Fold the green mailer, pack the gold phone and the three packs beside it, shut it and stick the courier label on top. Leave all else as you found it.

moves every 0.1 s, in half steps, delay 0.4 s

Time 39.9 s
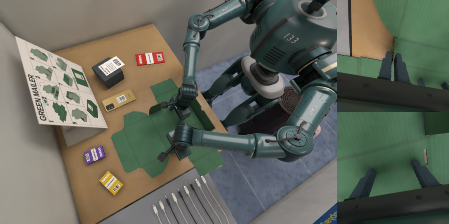C565 R522690330487599493454500589076e541619406 L521680286499600500454500589007e593607276

L498504499500500500497
hold
hold
L501500503
L506496506499500502500
L516490509500500504500
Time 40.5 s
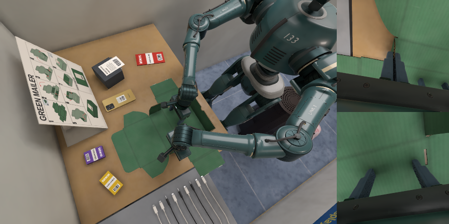C565 R522690330487599493454500589076e541619406 L521680285500600500454500589002e593607277

L524486514501500503500e525480480
L531486518501500503500
L537486520499500502500
R500526500500500500500 L545490525498500503500
L550496530500502504500
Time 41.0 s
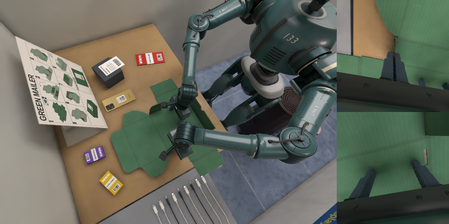C565 R522690330488599494454500589076e541618406 L523678286496600498454500589002e597605273

L551506531500504504500
L550518530498504503500
L549528527499502502500
L545536525499502502500
L537540520499504502500
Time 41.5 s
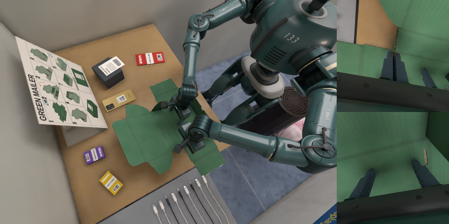C565 R522690330488599494453500588076e541618405 L533675291489599494452500588003e607601267

L529540514
L517536510501502498500
L510530506
L508524502
hold
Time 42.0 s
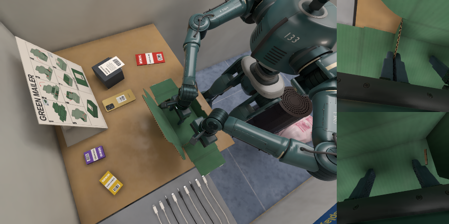C565 R522690330487599493453500588076e541618405 L544680297482598491453500588003e613603263

L504520500501502494500
hold
hold
L503522499499500497500
R499522502501502498460 L504524500497502501500e500500500
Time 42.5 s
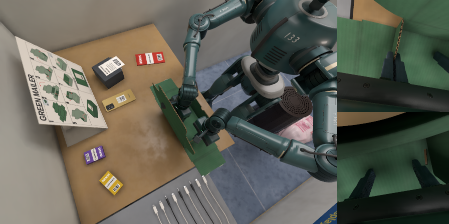C565 R522690330487599493453500588076e541618405 L546682298480598490453499588002e614604263

R503500504502500497460 L503522499500502500500
R507470508502500497460
R508430511502500497460
R512406516503500495460
R523404520504498493460
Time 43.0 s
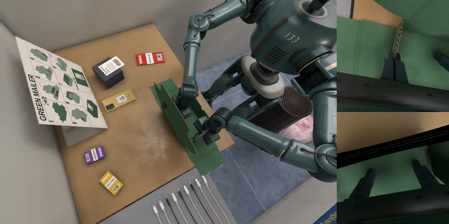C565 R523690330488599493454500589070e540619406 L546683298477597488453500588002e614603263

R534416530504498493462
R555448545504500493500
R575480558505500491500
R586498567505500491500
R585504566505500491500
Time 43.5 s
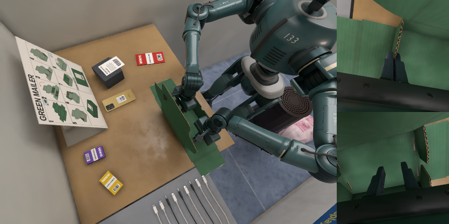C565 R528670334492600496452500588024e536606413 L546683298477597489453499588002e614603263

R570524555504500493500
R551548540504500493500
R525562521
R502560501
R479540488
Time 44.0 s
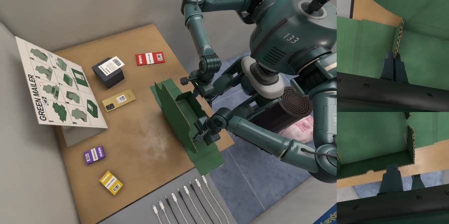C565 R546665349497600498453500588000e533604423 L546683298477597489453499588002e614603263

R466518479
R463506480
R469504482
R477502487
R486502492
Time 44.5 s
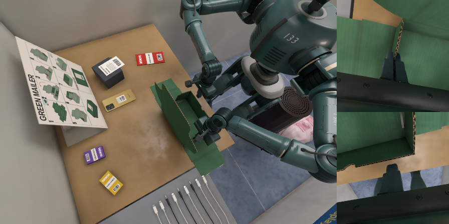C565 R550678353500600500453500588000e533611424 L546683298477597488453499588002e614603263

R493502496
R497502501
R512500520
R519498545
R494500568e487484564
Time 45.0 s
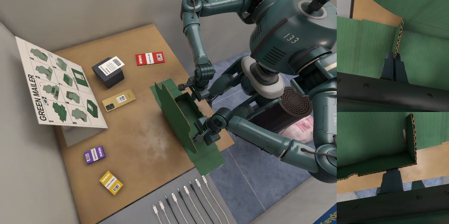C565 R545678350500600500453500588000e533612423 L546683298477597488453499588002e614603263

R463502582e488484583
R442504587e493494595
R433506586e499500591
R421508575e504498580
R411510560
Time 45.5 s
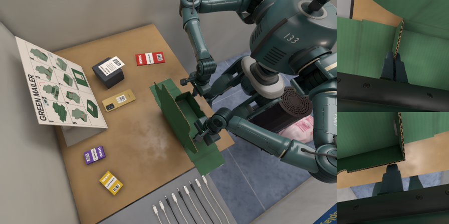C565 R545678360500600500452500588000e531609436 L546683298477597489453499588002e614603263

R400512543
R396514531
R395516524
R401518521
R428534515
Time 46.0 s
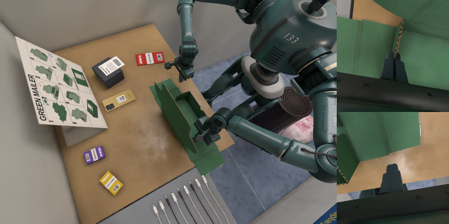C565 R525679380500600500452500588000e532609454 L546683298477597488453499588002e614603263

R457550508
R480550503
R494540499
R498522499
hold
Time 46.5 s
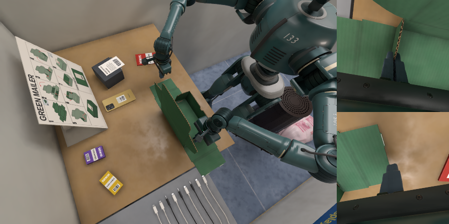C565 R502685387501600500452500588000e532614453 L546683298477597488453499588002e614603263

L501518498
hold
R499510497
R503506490
R505502482
R508502477
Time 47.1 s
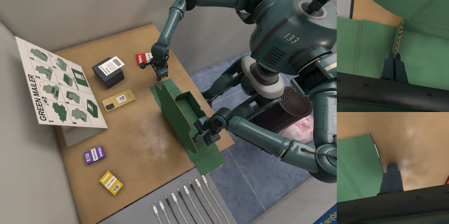C565 R500691387500600500452500588000e532616452 L546683298477597489453499588002e614603263

R505502482
R503498490
R503494490
R504484489
R504476489
R506466485
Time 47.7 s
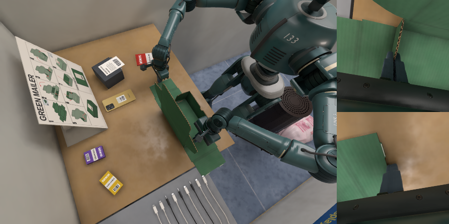C565 R501691385500600501453499588000e532616450 L546683298477597489453499588002e615603263

R507460479
R511458472
R515462465
R520470461 L504518500501502494500
R524478454496498500500
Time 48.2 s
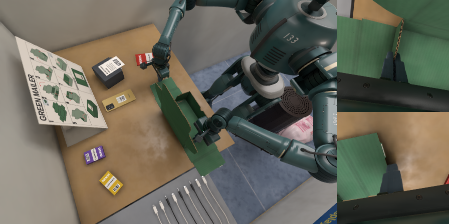C565 R502685384500600501453499588000e531613450 L546683298477597488453499588002e615604263

R528492445488498498500
R531504440477498496500e499506493 L501514503
R531514444472500496500
R527516451471498498500
R524524456470498500500
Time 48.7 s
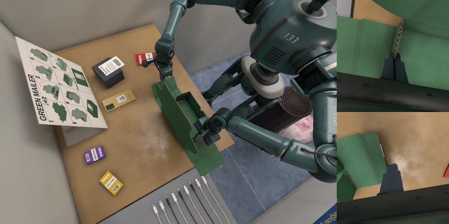C565 R506675376499600500453500588000e531609445 L546684298477597488452500588003e614604263

R522532460472498501500
R516538468475498495500
R508536482482498492500
R491516511502500497500
R480496537521502503500
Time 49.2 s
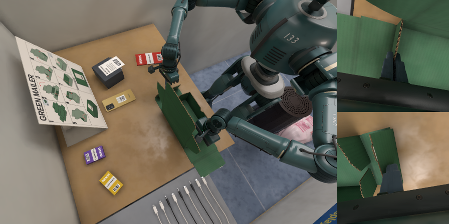C565 R513680362501597475451522585000e531615448 L546684298478597488453500588002e614604263

R473494549529502505500
R471506548533502502500
R477520537535502503500
R484526525533500502500
R492526514521500503500
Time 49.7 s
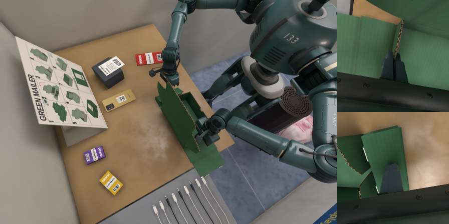C565 R512683364502597475452523584000e531616448 L546684298478597489453500588002e614604263

R498524503
R500522500
R500518500
R500512500
hold
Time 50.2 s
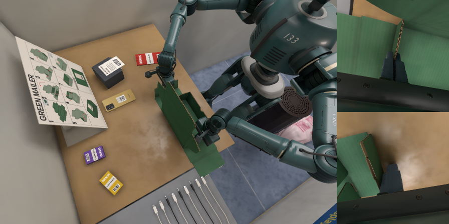C565 R508688371500600499452501588000e531615441 L546684298478597489453500588002e614604263

hold
R506506490501502498500 L498502499505502487500
R512502479 L497498498511502481500
R515502474499502497500 L497500498509502484500
R511502481 L500504500
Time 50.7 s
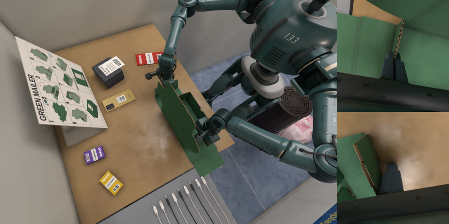C565 R508691372499600500452500588000e531616441 L546684298478597489453500588002e614604263

R507498488
R506496490
R507488492
R508478493497500501500
R508466493490500501500
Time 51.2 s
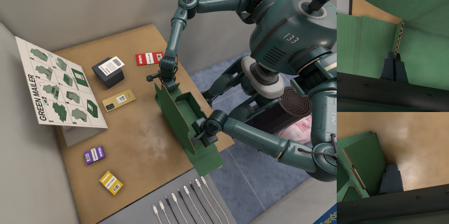C565 R510691368500600501454500589000e531617437 L545683298486599493453500588002e612603264

R505460491484498500510
R503458486471498498500
R506462481460498494522
R513476473452496492500
R517490466450494491521 L500506504501502498500
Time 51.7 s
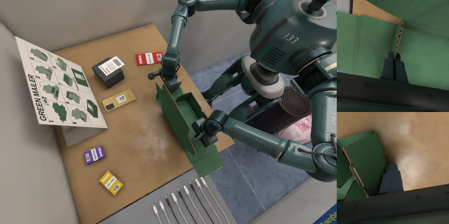C565 R512685368500600496454504589002e531614441 L546683298486599493453500588002e612603264

R516504463452494487500
R511508467455494486520
R507508479460494485500
R500504491465494485514
R491482509468494484500
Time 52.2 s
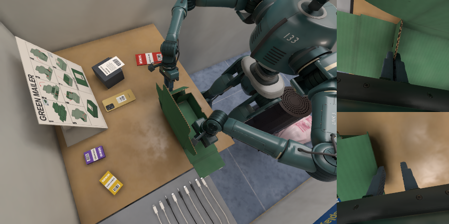C565 R514679361508590458452541578038e533620456 L546683297486599493453500588002e612603264

R486460522471494486500
R497472514477496487500
R513498493483498490500
R516500472492498498500
R512488458503500506500e485484473
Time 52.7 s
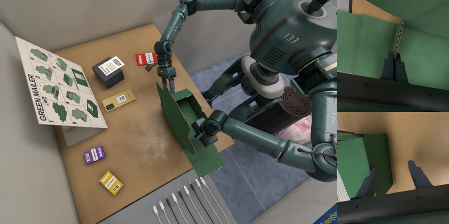C565 R513676361522570432456569558060e538629464 L545683298486599493453499588002e612603264

R510482446517504514500
R513486441528508520500
R515488440535510524500
R516492443535510527509
R505502459535510528500
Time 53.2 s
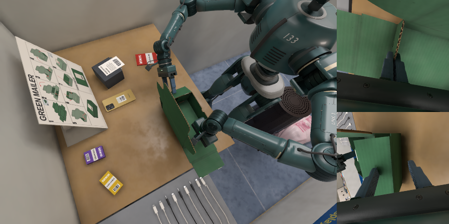C565 R516673354521569431455570556060e536628460 L545683298486599493453500588002e612603264

R493510480535510527506
R490516494538512526500
R493522501538512526500
R495524502534512526495
R492528507528512525484
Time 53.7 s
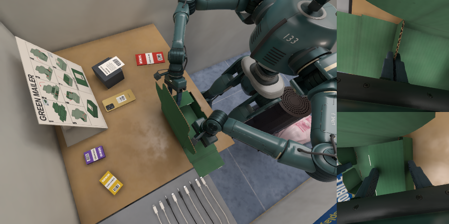C565 R519672342499588453448540576060e531616443 L545683298486599493453500588002e612603264

R490538513517508523500
R490546517509506521483
R488552521505506519500
R486560522504504518475
R483564527503504520500
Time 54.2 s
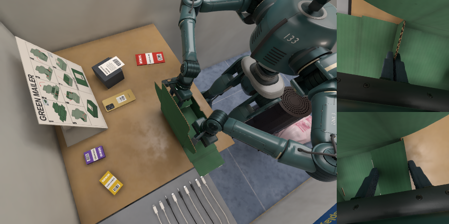C565 R518675340473594478452506587059e532607425 L546683298486599493454499589002e612603264

R481568530503504520464
R494506499502500497500 L494504499
R494506499502500497500
R495506497500500504510
R504510500503500504505
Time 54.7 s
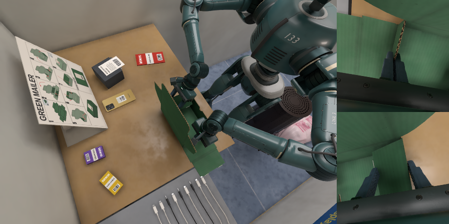C565 R518675340456584469452506587059e532607428 L546683298486599494454499589002e612603264

hold
hold
hold
R498488515505496487472
R496470528508494473500
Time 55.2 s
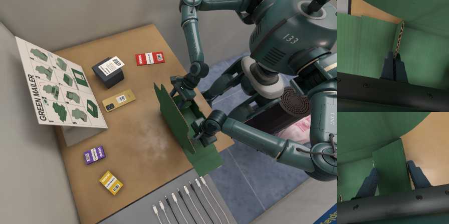C565 R517675340456585469452507588058e532607428 L545683298486599493453500588002e612603264

R490454534510492466500
R499450531509492464460
R527460529511494467500
R561476527517496473500
R587494521521500479500
